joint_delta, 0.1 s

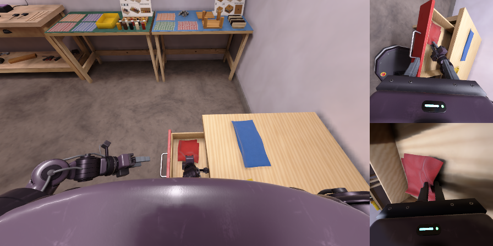R joints -8 14 -63 82 44 -36 116, 346 -26 686, 62 2 -79, -79 -3 -62, 15. L joints -50 37 27 137 -67 -10 105, 267 193 929, 29 -60 -74, 16 -73 66, 60. Torso joints 802. Base. Head 0 58. Camera 120 2 1499, 53 0 -85, 0 -100 0

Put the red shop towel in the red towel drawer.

R499500499501501501500506 B500500500
